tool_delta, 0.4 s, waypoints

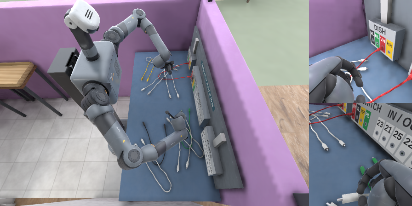R 112 941 452, -34 92 20, 75 14 64, 0, tips 15 36 106, 24 51 109, 6 45 63, -14 43 57. L 104 846 832, 39 91 -13, -11 -9 -99, 6, tips 18 -31 107, 25 -62 109, 6 -44 75, -13 -40 67. Base. Camera 984, -3 85 53, 100 4 0

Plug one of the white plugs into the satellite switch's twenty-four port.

R501500468534478451501t505514494i499486490m500500500r500500500 L500499501500500500499t500500500i500500500m500500500r500500500 B500500500
